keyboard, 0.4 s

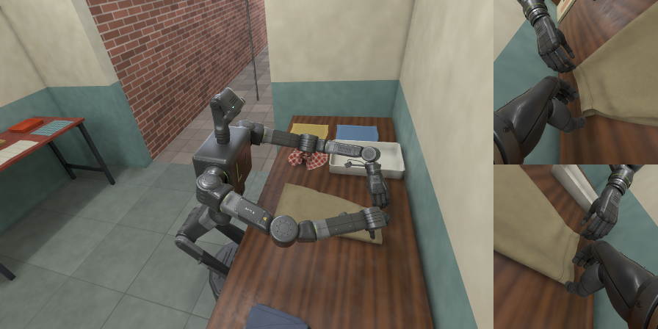R 400 920 726, 18 98 -1, 44 -7 89, 43, tips 15 18 125, 21 75 126, 4 75 125, -12 76 122, -28 78 110. L 460 918 878, 15 98 -10, 17 7 98, 42, tips 15 -18 124, 21 -75 125, 4 -75 125, -13 -76 122, -27 -78 109. Base. Camera 986, -8 58 81, 99 13 0

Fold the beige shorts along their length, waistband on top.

R> d4 f8 x1 L> d1 f8 s4
